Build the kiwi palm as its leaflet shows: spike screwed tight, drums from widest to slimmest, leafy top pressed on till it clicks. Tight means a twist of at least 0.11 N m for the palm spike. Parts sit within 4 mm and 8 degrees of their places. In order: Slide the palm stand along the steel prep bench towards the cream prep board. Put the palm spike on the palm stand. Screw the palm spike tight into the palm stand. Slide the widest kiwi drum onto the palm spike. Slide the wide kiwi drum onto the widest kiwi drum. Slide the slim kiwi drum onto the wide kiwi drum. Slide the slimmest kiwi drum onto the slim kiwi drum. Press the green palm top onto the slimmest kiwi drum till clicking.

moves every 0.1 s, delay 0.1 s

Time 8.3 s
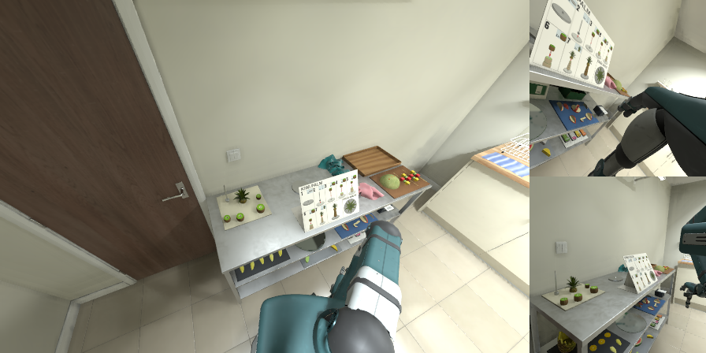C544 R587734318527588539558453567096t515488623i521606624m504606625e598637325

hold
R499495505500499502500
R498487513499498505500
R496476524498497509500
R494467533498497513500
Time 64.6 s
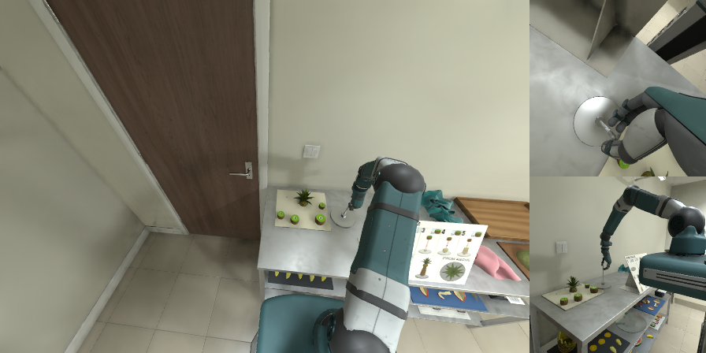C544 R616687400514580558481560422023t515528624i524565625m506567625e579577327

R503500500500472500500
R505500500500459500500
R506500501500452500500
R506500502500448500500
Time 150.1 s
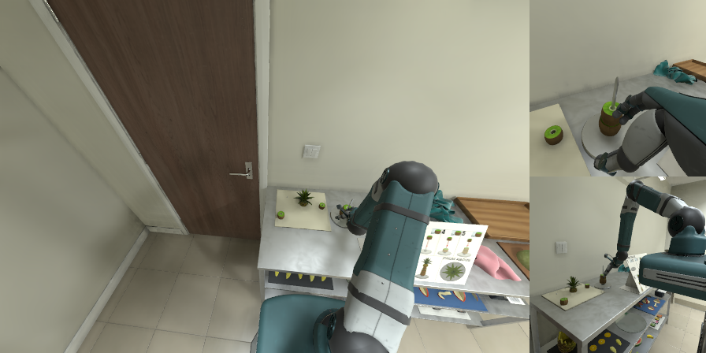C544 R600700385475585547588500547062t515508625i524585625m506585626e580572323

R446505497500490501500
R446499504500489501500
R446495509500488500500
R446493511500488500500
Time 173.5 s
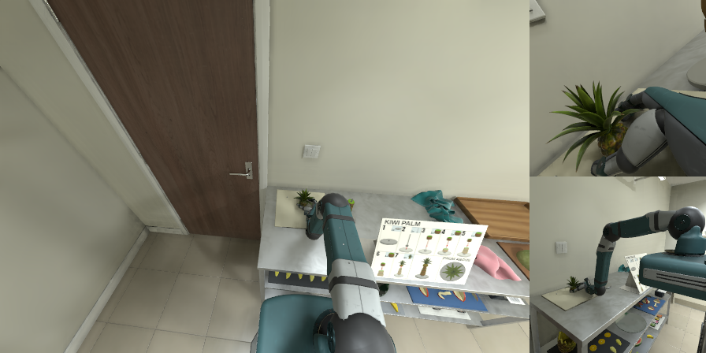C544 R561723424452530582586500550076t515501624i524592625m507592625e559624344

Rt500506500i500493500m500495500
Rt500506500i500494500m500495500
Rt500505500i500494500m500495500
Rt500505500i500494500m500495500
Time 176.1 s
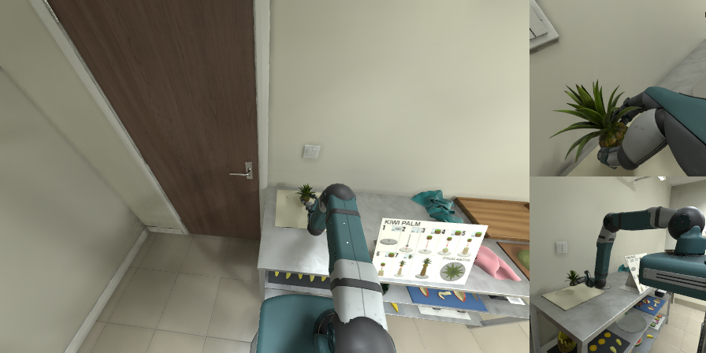C544 R562711424452531582587500550042t515517624i524571625m506577625e559611344

R526469488500505500500
R532468485500506500500
R536468483500507500500
R538467482500508500500
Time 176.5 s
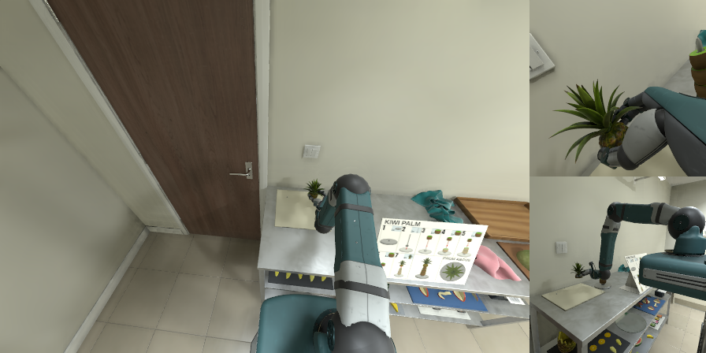C544 R572697419458531585590500544042t515518624i524571625m506577625e564598340

R539468482501508500500
R539469482501508500500
R541470482500508500500
R543475480500509500500
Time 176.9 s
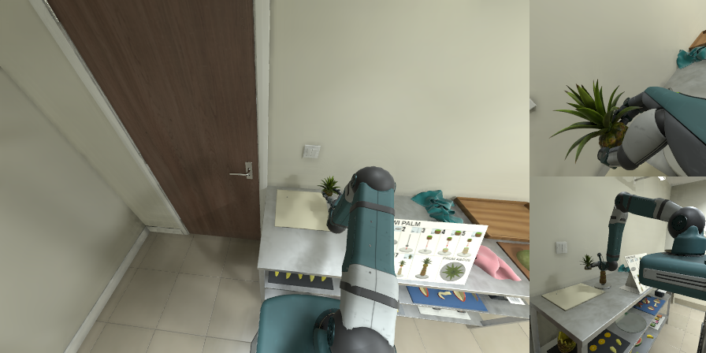C544 R589683412468531590594500534042t515518624i524571625m506577625e572585334

R544482479500509500500
R541493480500509500500
R538500483500508500500
R530505486500506500500
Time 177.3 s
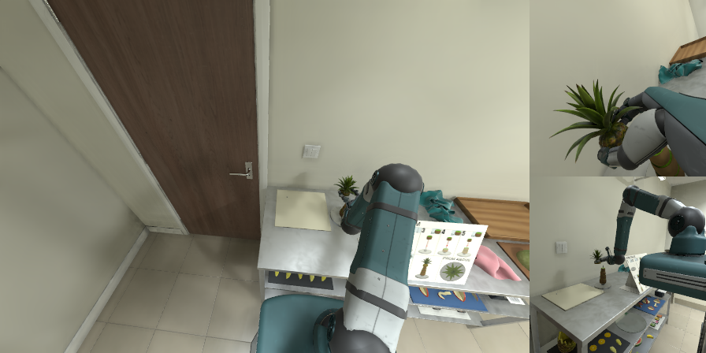C544 R606676404479531593598500522042t515518624i524571625m506577625e579577327

R522504490500505500500
R512502494
hold
hold
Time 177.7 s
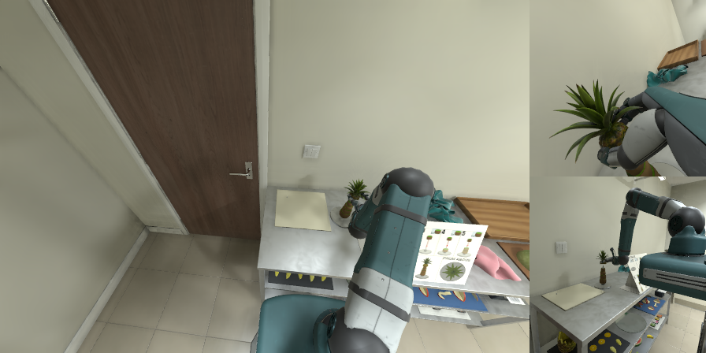C544 R616677400485531594599500515042t515518624i524571625m506577625e584579325

R501500500
hold
R500501499502500499500
R499502499505500497500
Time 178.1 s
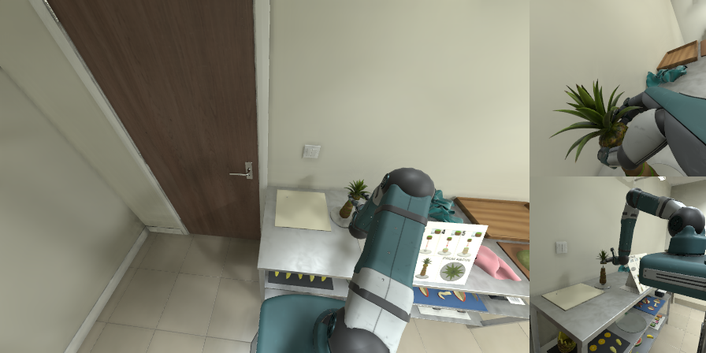C544 R616677399486531594599500515042t515518624i524571625m506577625e584579325

R499504499506500497500
R499506499505500498500t499512498i499497499m501492498
R500508499503500499500
R500510499
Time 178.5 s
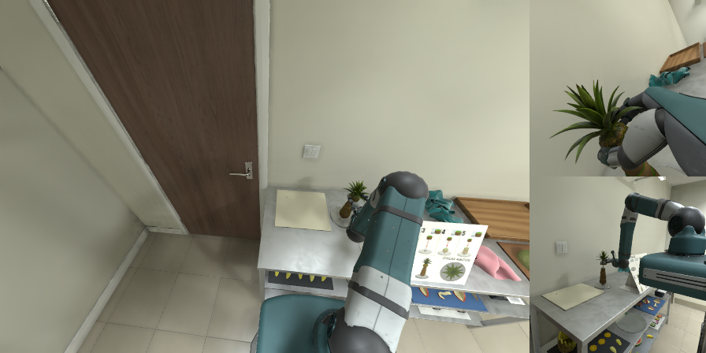C544 R616679399487524596599496515042t515518624i524571625m506577625e585584327

R500512499
R500512500
R500509500
hold
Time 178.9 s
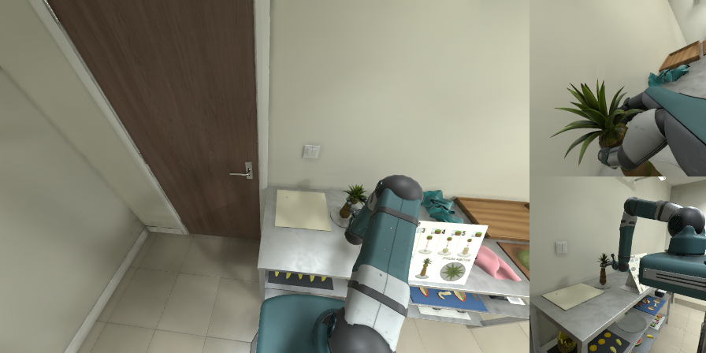C544 R616684399487524596599495515042t515518624i524571625m507577625e586588329

hold
hold
Rt501523495i499493499m500486497
R500501499t503537489i498486497m499480494
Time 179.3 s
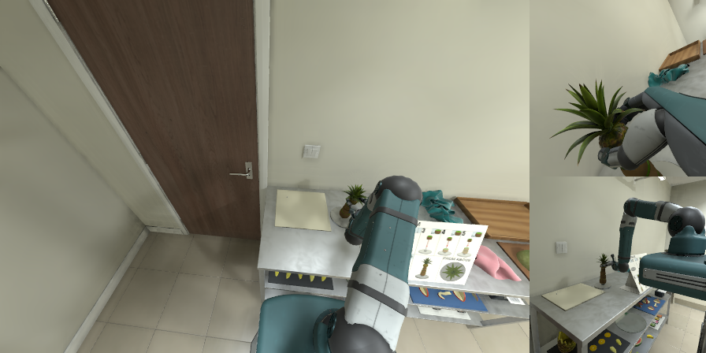C544 R616684399487524596599495515041t515518624i524571625m507577625e586589329

Rt504542485i498483495m499477492
R501502499t504543484i498481494m499475491
R501503499i498480494
R501505499
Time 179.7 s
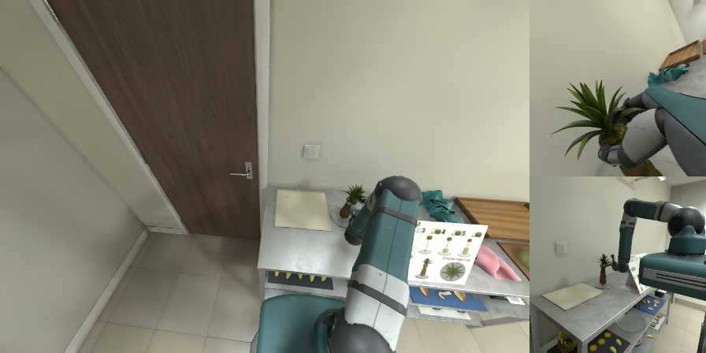C544 R616685399487524596599495515039t516519624i524570625m506576625e587590329

R500506499
R500508499500500500500
R500510499
R500512499
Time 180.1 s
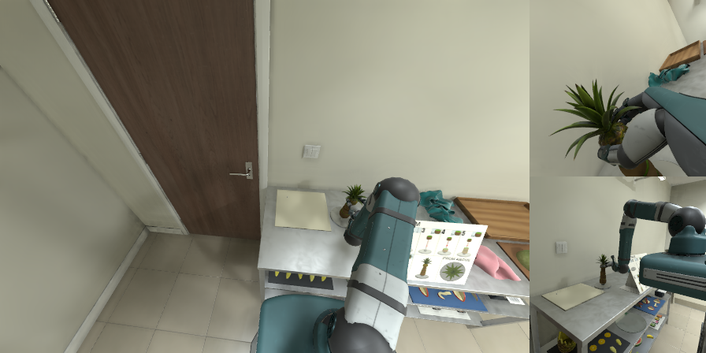C544 R616686400487523597599494515037t517519624i524568625m507576625e587591330

R500512499
hold
hold
R501505499
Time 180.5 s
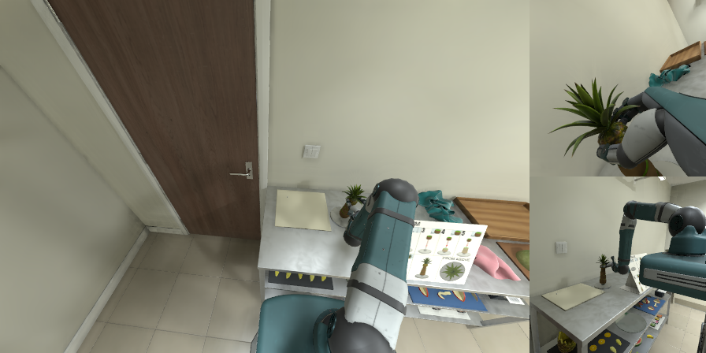C544 R616686400487522597599493515037t518520624i525568625m507576625e587593331

R501501499
R501497499
R500494499t503543483m499477492
R501494499
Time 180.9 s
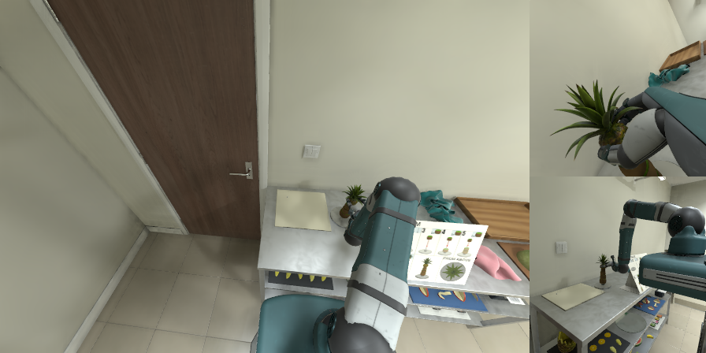C544 R616685399487524596599494515037t516520624i524567624m506576625e587591330

hold
hold
R500497499
hold
R501499499t508543483i498486496
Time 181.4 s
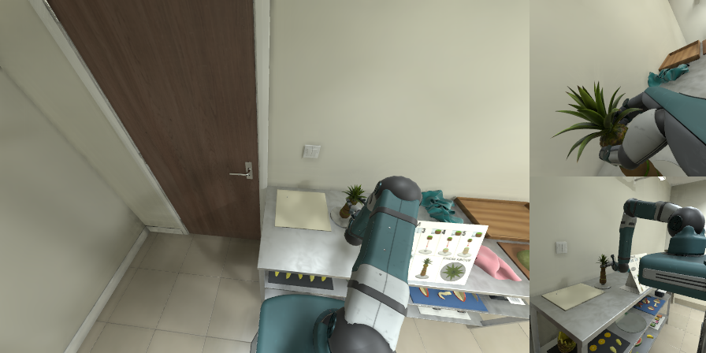C544 R616685399487524596599495515036t514520624i524565624m506576625e587590329

R501501499t506533490i498490497m500481494
Rt502512498i499496499m500493499
Rt499499500i500501500m500501500
Rt499497500i500503500m500503500
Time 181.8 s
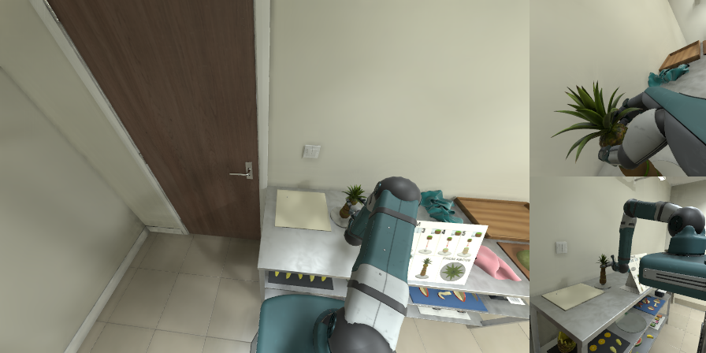C544 R616685399487524596599495515038t514518625i524566624m505577626e587591329

Rt500497499i500505500m500505500
Rt500486499i500520501m500517499
Rt501473498i499535499m501526499
Rt501479499i499524500m501518499
